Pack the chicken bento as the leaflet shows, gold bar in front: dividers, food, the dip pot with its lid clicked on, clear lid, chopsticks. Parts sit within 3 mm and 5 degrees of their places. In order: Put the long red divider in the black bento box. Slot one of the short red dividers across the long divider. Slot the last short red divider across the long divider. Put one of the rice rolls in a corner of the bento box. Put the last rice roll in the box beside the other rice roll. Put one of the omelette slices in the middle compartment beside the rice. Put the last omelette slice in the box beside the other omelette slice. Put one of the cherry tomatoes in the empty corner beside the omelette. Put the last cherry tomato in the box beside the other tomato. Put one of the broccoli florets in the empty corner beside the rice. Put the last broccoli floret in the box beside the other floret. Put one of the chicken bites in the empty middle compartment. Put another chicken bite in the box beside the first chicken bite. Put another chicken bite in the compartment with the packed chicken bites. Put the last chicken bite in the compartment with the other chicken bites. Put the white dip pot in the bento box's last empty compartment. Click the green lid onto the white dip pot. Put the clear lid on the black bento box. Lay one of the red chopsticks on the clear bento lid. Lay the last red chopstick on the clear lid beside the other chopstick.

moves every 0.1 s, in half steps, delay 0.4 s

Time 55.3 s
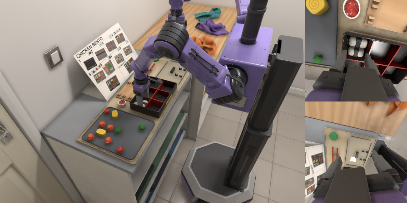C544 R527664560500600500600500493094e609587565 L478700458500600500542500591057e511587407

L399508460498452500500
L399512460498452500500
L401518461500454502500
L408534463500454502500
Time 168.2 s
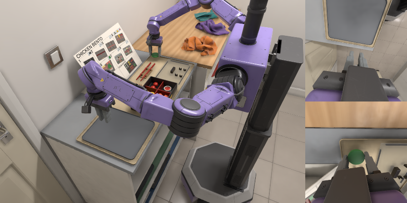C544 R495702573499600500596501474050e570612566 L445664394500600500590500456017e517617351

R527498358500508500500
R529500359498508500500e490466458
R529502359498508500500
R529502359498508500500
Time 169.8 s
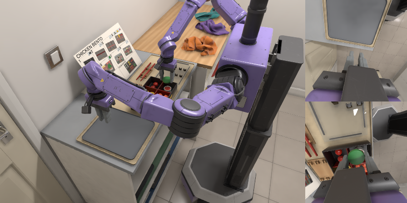C544 R511695491500600501590501457050e564591535 L445664394500600500590500456017e517617351

hold
R500502500502500500500
R499508498511500497500
R495518497521500491500
R495528495530500487500
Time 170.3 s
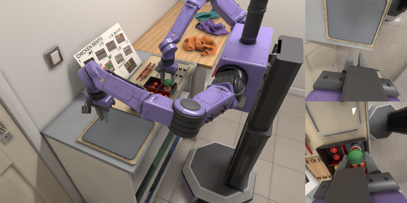C544 R512696488500600500590500456050e563592533 L445664394500600500590500456017e517617351

R497536497533500485500
R499536498523500489500
R500532500
R501524502505500497500e485520494
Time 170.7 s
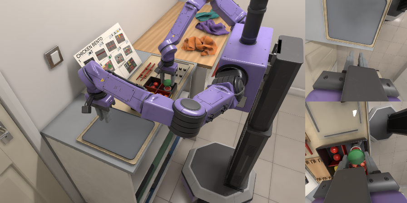C544 R512697487502600505590500456050e561592530 L446664394500600500590500456017e517617351

R501518502e488518507
R503512505498500501500
R502508507495500503500
R504504507486500507500
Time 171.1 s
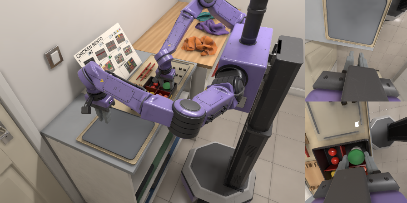C544 R511702487509598519590500456050e556596520 L445664394500600500590500456017e517617351

R503504505479500511500
R503504503472500514500
R502506500469500515500
R500510500
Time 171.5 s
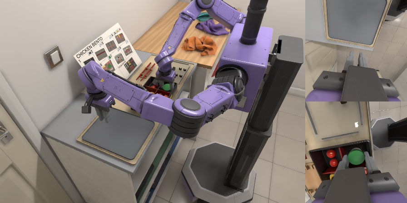C544 R511705487509598519590500456050e555599522 L445664394500600500590500456017e517617351

R500512500
R500514500
R500516500
hold
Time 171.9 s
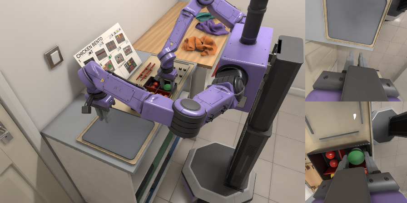C544 R512706488502600506590500456050e557598531 L445664394500600500590500456017e517617351

R500514500
R500504500
R500492500
R500480500500500500500
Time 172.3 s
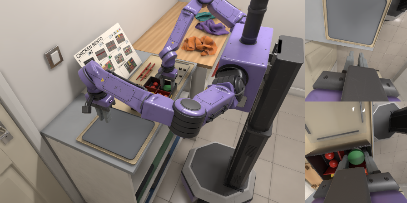C544 R512707488499600501590501456050e557599534 L446664394500600500590500456017e517617351

R500470500
R502474500
hold
hold
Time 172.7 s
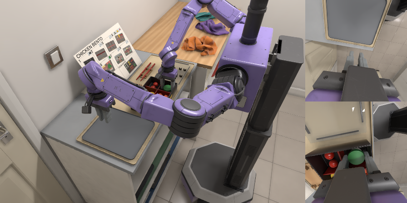C544 R512707488500600500590500456050e557599534 L445664394500600500590500456017e517617351

hold
hold
hold
hold
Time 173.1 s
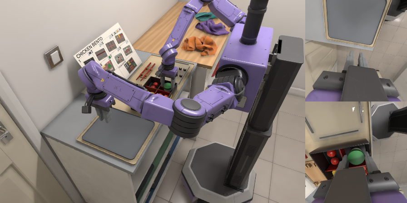C544 R512703488499600500590501456050e559597535 L446664394500600500590500456017e517617351

R500506500
R498516500498500500500
R496522499
R498522500
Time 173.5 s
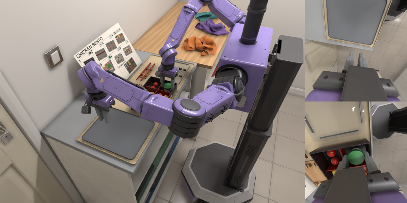C544 R512703488500600500590501456050e559597535 L445664394500600500590500456017e517617351

hold
R500506500500500500500
hold
hold
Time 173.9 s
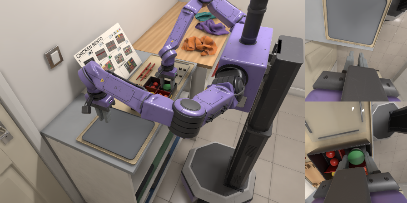C544 R511705488500600500590500456050e558598535 L445664394500600500590500456017e517617351

R500500500500500500510
R500500500500500500504
R500496500
R502478500e511484497
R501454502
R503424511
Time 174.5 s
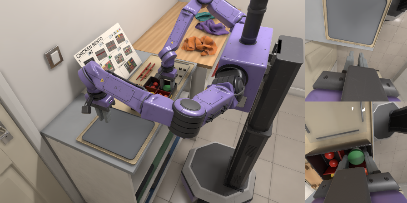C544 R511707488500600500590500456050e557599535 L445664394500600500590500456017e517617351

R506408524
R513420557
R521444588
R528472612e563478569
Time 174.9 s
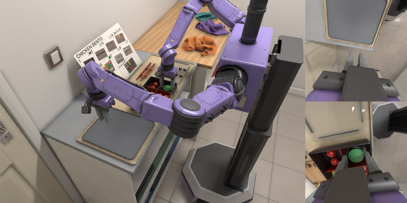C544 R511702488500600500590500456054e559597535 L445664394500600500590500456017e517617351

R530490625e565486570
R531500630e564494567
R531504630e564500567
R530506625e563504561
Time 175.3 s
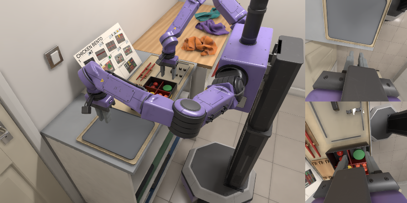C544 R513690497499600499590500456054e567591542 L445664394500600500590500456017e517617351

R528508618
R525508599
R520506577
R513504549
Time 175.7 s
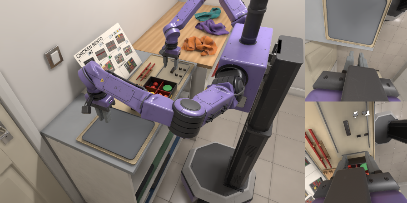C544 R518690518500600499590500456054e578589553 L445664394500600500590500456017e517617351

hold
R502502509
hold
hold
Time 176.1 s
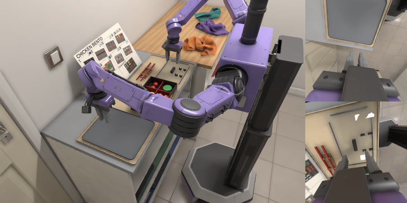C544 R522691533500600499590500456054e587591562 L445664394500600500590500456017e517617351

hold
R500516502502498500486
R500532500
R502554500
R502568500
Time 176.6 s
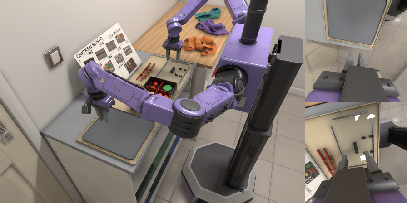C544 R522691535500600500590500456054e588591563 L445664394500600500590500456017e517617351

R500578500
R500578500e457530498
R500562500
R500542500
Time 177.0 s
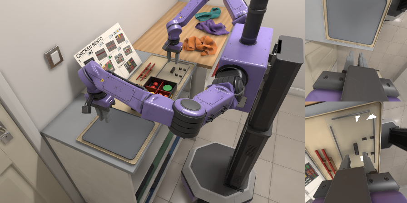C544 R522695535500600500590500456040e586592563 L445664394500600500590500456017e517617351

R500522500
hold
hold
hold
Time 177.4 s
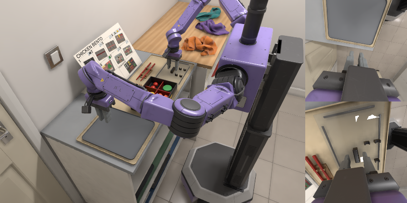C544 R522707535500600500590500457040e579597563 L445664394500600500590500456017e517617351

hold
R500500500500500500460
hold
hold
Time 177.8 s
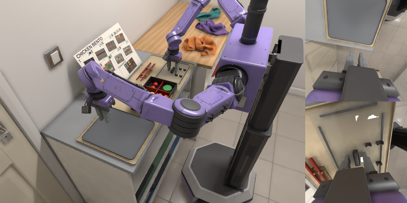C544 R522710535500600500590500457040e578598563 L445664394500600500590500456017e517617351

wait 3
R502488500
R502466500
R500434498
R499404498
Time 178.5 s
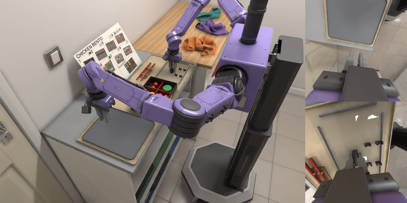C544 R522710535500600500590500456016e578598563 L445664394500600500590500456017e517617351

R491396479
R476410449e506464468
R461436416e469476451
R448466394e439488439
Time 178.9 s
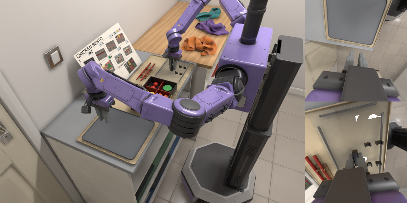C544 R522704535500600500590500457016e580597563 L445664394500600500590500456017e517617351

R445486381e426500434
R442498378498500500500e423510429
R444502377
R444502377
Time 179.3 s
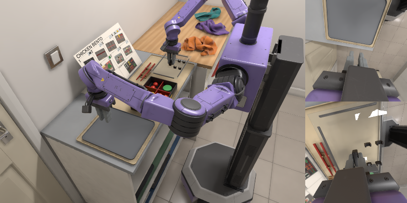C544 R519691527500600501590500456016e583591559 L446664394500600500590500456017e517617351

R442502376
R442504376
R442506378e438532410
R445510383
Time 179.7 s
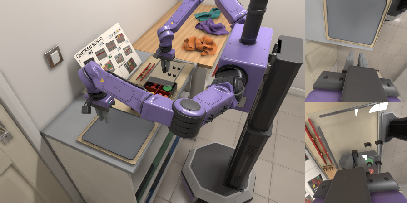C544 R509690508501600501590499456016e571591548 L445664394500600500590500456017e517617351

R452512395500502502500
R461514416
R473512442
R485506469
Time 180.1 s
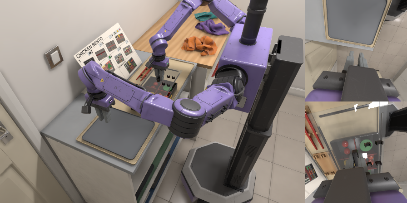C544 R500691488501600500590499456016e560596535 L445664394500600500590500456017e517617351

R493502488
hold
hold
hold
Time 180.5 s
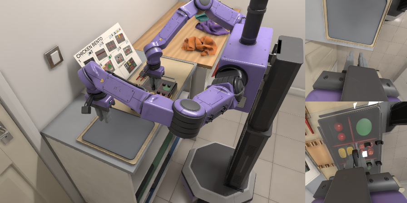C544 R494693475501600501590499455016e553602523 L445664394500600500590500456017e517617351

R500506502
R497512505
R497518505
R499518504
R500518502
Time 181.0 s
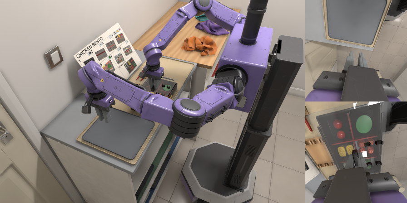C544 R493693474500600500590500456016e552603522 L445664394500600500590500456017e517617351

R500516500
R501510496
R504506493498498500500
R507504489
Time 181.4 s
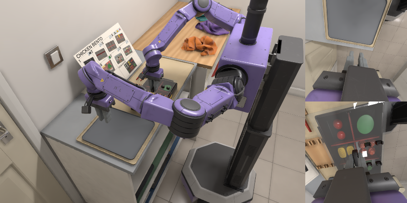C544 R493696475500600500590500455016e551604522 L445664394500600500590500456017e517617351

R507504487
R504506491
R499504496
R498504500500500500500
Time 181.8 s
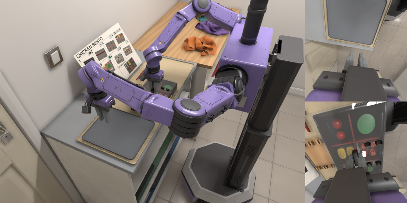C544 R493698474499600501589501455016e551605521 L446664394500600500590500456017e517617351

R498504501
hold
hold
hold
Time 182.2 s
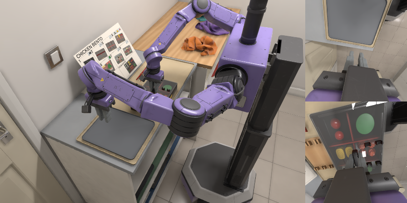C544 R493699474500600500590500456016e551606522 L445664394500600500590500456017e517617351

R498504501500500502510
hold
hold
hold
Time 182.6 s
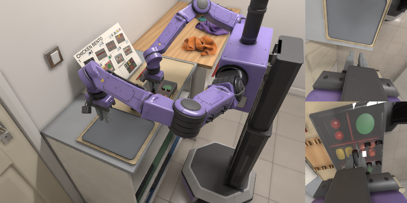C544 R493699474501600500590500456016e551606522 L446664394500600500590500456017e517617351

R502494500
R502474500
R499450504e514472501
R494430523e522464512
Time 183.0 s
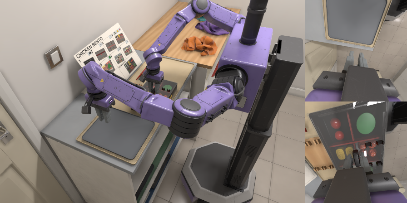C544 R493699474500600500590500456026e550606522 L445664394500600500590500456017e517617351

R487422550e526462527
R481442584e524474545
R474468611
R470496629
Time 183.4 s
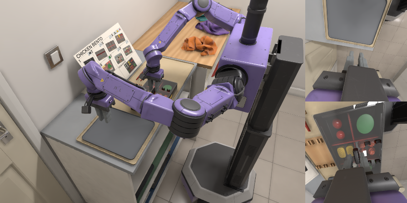C544 R493695474500600500590500456026e551604522 L445664394500600500590500456017e517617351

R468508634
R468514636
R468518634
R469526630
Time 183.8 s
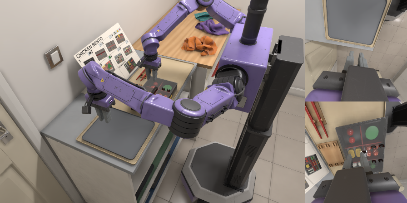C544 R490686488499600500590500456026e555599528 L446664394500600500590500456017e517617351

R472534621
R477538599e495530528
R483536574
R489524545
